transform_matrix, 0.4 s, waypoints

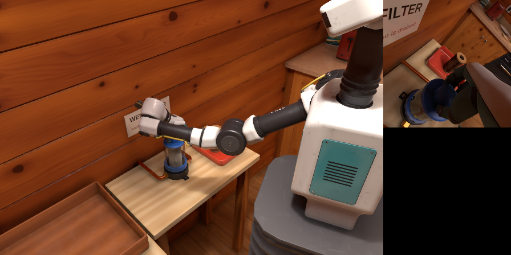R 575 -250 198, 0 0 -100, -26 -97 0, 38, tips 14 20 124, 22 72 126, 4 72 125, -13 66 121, -28 68 109. Base. Camera 59 612 956, 36 -73 -58, -91 -42 -4
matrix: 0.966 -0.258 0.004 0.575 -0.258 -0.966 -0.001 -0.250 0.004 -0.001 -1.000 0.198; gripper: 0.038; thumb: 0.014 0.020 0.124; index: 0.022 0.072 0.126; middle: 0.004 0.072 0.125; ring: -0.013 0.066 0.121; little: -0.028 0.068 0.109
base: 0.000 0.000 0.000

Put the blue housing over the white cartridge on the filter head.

matrix: 0.972 -0.235 -0.003 0.574 -0.235 -0.972 0.003 -0.250 -0.004 -0.002 -1.000 0.198; gripper: 0.037; thumb: 0.014 0.018 0.124; index: 0.022 0.073 0.126; middle: 0.003 0.073 0.125; ring: -0.013 0.067 0.121; little: -0.028 0.069 0.109
